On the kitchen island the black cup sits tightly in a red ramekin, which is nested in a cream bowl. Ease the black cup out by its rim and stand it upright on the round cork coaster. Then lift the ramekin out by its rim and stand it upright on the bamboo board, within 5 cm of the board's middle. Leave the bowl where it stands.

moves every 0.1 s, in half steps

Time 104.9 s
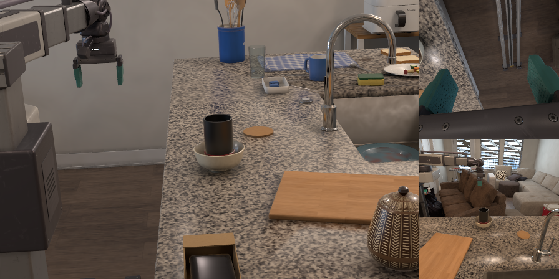C518 R426604690500600500400500496094e419555666

hold
B504500500
B514500500
B528500500
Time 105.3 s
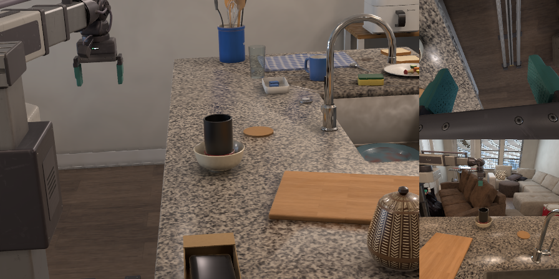C518 R426603693500600500400500496094e419555668

B542500500
B552500500
B559500500
B562499500
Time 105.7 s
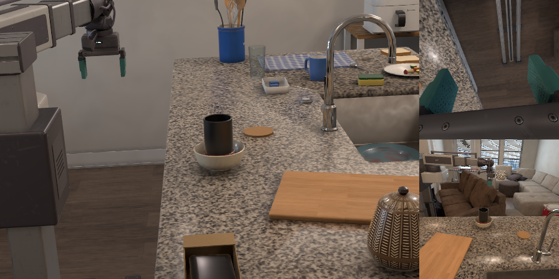C518 R425604716500600500400500496094e418555689

B562499500
B558500500
B549500500
B539500501
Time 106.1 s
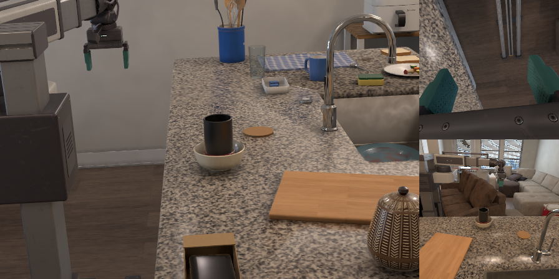C518 R424604740500600500400500496094e417555714

B526500501
B512500500
hold
hold
